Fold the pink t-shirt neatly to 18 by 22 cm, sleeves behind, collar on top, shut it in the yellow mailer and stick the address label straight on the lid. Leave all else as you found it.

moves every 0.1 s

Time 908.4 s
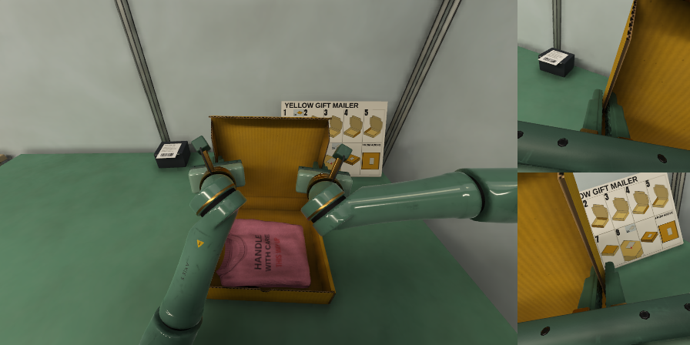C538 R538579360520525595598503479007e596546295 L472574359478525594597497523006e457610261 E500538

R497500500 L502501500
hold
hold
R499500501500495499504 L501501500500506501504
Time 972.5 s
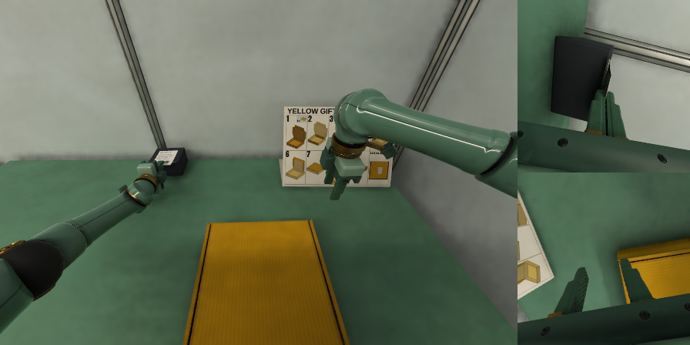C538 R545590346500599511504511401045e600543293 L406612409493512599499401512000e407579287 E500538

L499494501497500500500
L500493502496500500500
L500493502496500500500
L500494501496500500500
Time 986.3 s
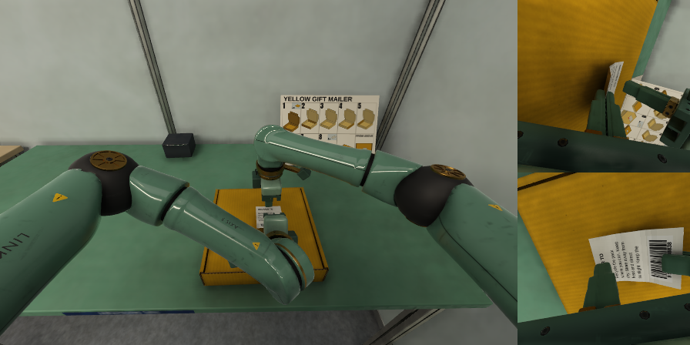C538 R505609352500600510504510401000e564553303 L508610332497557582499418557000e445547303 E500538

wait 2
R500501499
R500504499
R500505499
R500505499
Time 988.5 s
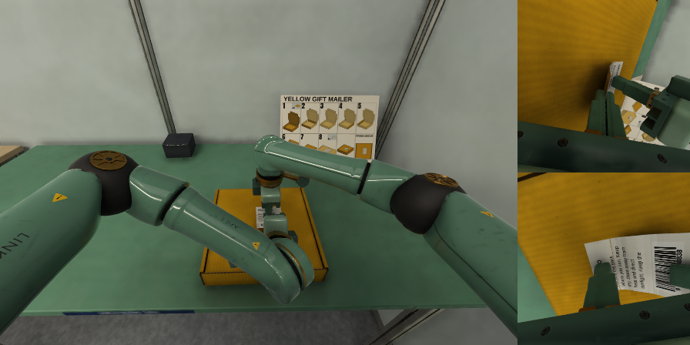C538 R505615351499600510504510401000e564557303 L508610332498557582499418557000e445547303 E500538

hold
hold
R500501499
R500502499
R500503499
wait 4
L500500500500500500512
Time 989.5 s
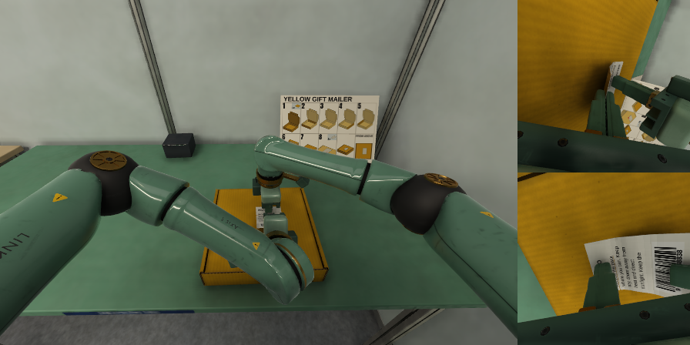C538 R505615351499600510504510401000e564557303 L508610333498557582499418557000e445547303 E500538

hold
hold
hold
L500498498
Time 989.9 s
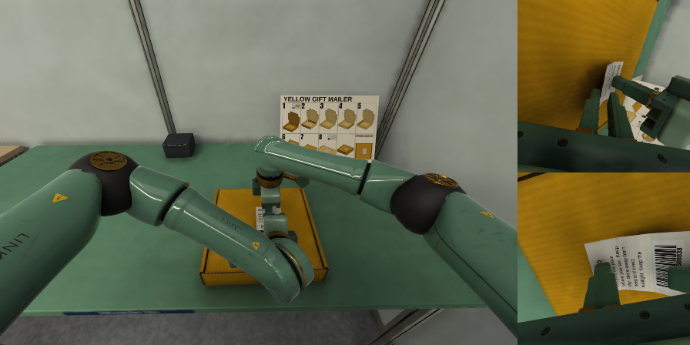C538 R505615351499600510504510401000e564557303 L508610333498557582499418557012e445547303 E500538

L500496494
L500495491
L501494490
L501494491
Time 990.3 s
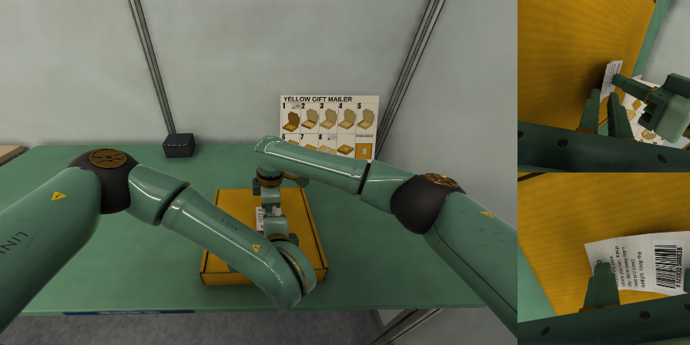C538 R505615351499600510504510401000e564557303 L508608329498557582498418557012e446546304 E500538

L500494491
L500493492
L500492492
L498491492500500500506
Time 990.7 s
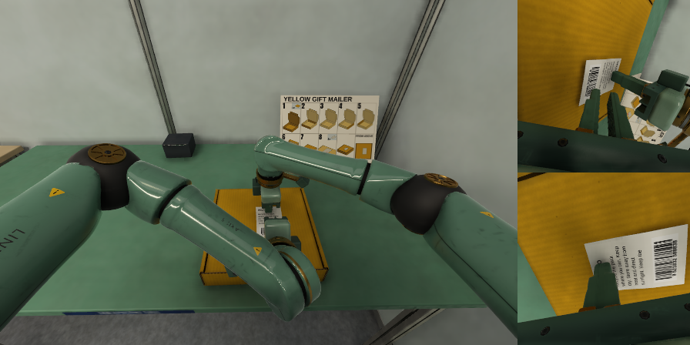C538 R505615351499600510504510401000e564557303 L508605326498557582499418557012e447544303 E500538

L492488492
L483485493500500500508
L475481494
R500503500 L470481495500499500505
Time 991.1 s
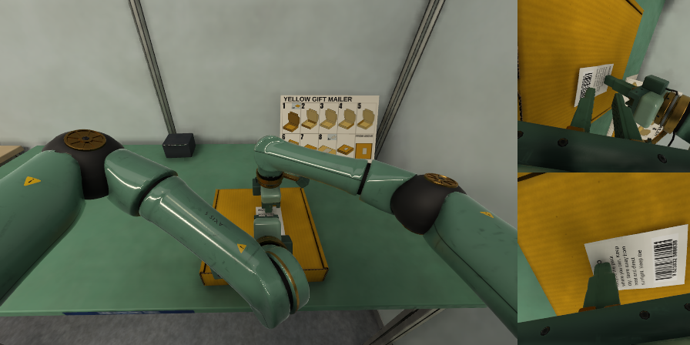C538 R505615351499600510504510401000e564557303 L502599323498557582499418557024e441538304 E500538

L467483497
L465486500500500500504
L463488501e459492494
L462488502500499501505e458494492
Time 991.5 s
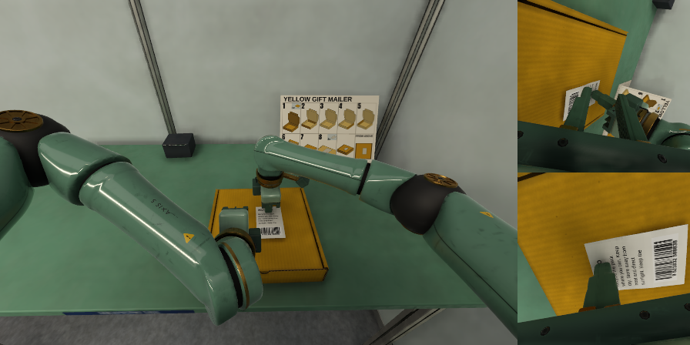C538 R505615351499600510504510401000e564557303 L487593322499557582499418557033e426533302 E500538

L463489503
L462490504500500500505
L460492505500500500500
L459493506500500500504
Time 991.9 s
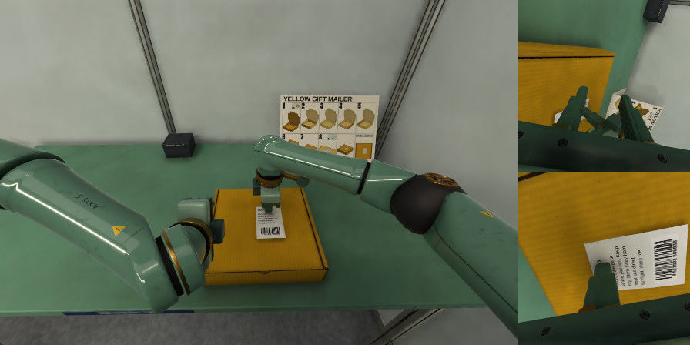C538 R505615351499600510504510401000e564557303 L471588323498557582499418557043e406531296 E500538

L459495509
L461497511
L469498510
L480499506
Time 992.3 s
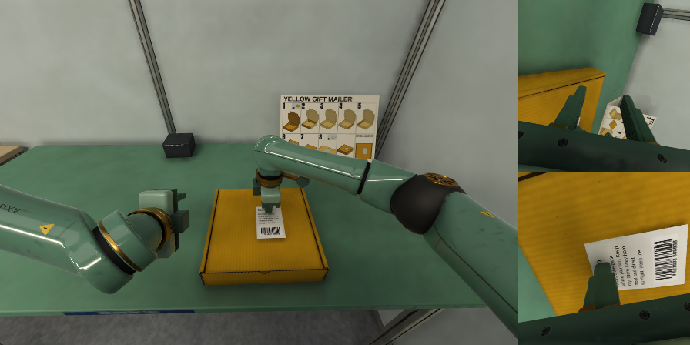C538 R505615351499600510504510401000e564557303 L455587327498557582499418557047e387532283 E500538

L491499503
L498500501500499500503
hold
hold
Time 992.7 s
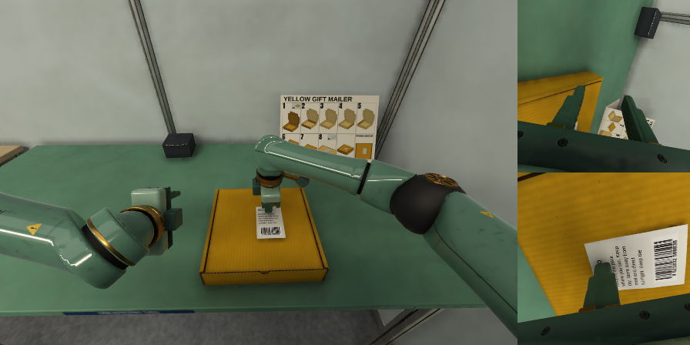C538 R505615351499600510504510401000e564557303 L453586328498557582498418557050e385532281 E500538

hold
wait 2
R500499499
R500495498
R501492493
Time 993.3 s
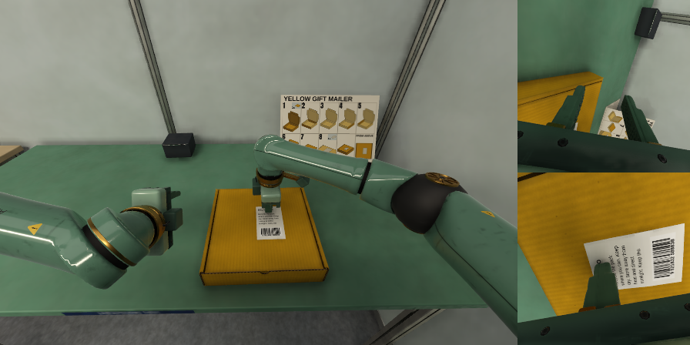C538 R505615351499600510504510401000e564557303 L453587328498557582498418557050e385532281 E500538

R501492486
R502496480
R502501479
R501505483500500500500
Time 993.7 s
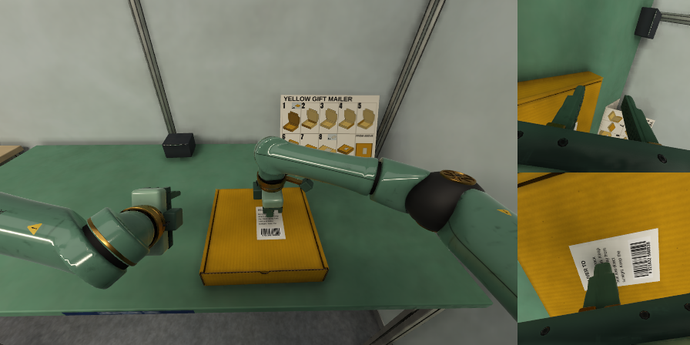C538 R506613344499599510504510401000e569556302 L453587328498557582498418557050e385532281 E500538

R501508489
hold
R500502498
hold
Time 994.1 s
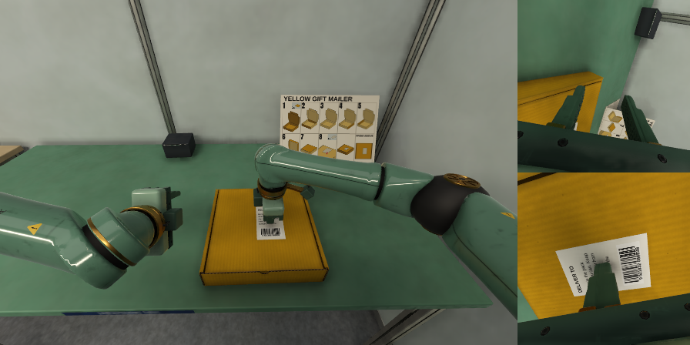C538 R506615341499599510504510401000e571557302 L453587328498557582498418557050e385532281 E500538

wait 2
R500501500
R500502500
R500503500
R500504500
hold
R501503500
hold
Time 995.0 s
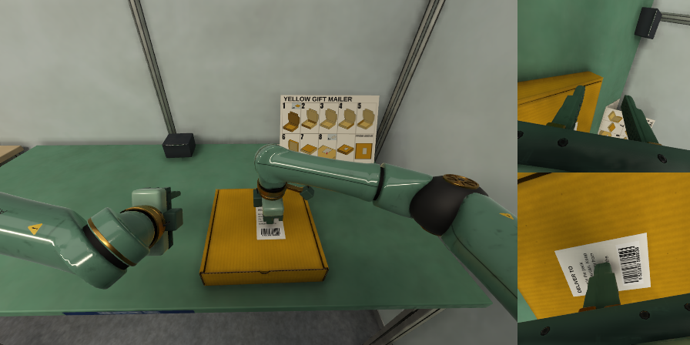C538 R506615341499599510504510401000e571557302 L453587328498557582498418557050e385532281 E500538

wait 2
R500499500
R500495499
R501492493
R501492486
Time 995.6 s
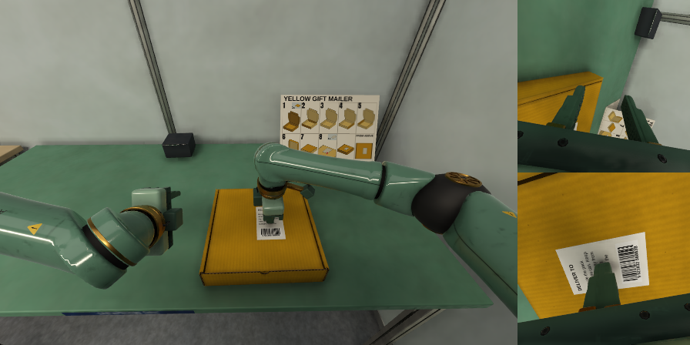C538 R506614340499599510504510401000e572556302 L453587328498557582498418557050e385532281 E500538

R501496481
R501501479
R501505483
R500507489
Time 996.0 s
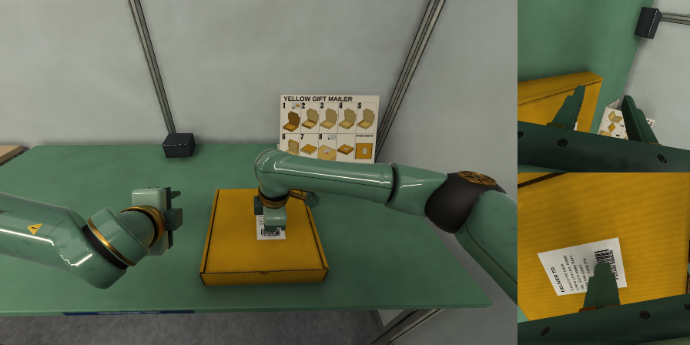C538 R506614332499599510504510401000e575555301 L453587328498557582498418557050e385532281 E500538

R500505495
hold
hold
R500500500
R500501500
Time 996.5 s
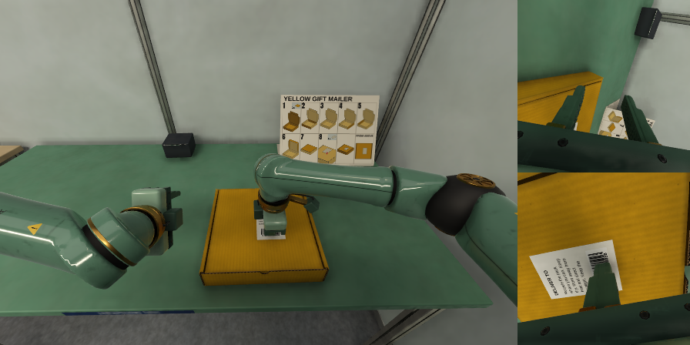C538 R506615331499599510504510401000e575556301 L453587328498557582498418557050e385532281 E500538

R500503500
R500503500
R500504500
hold
R500503500
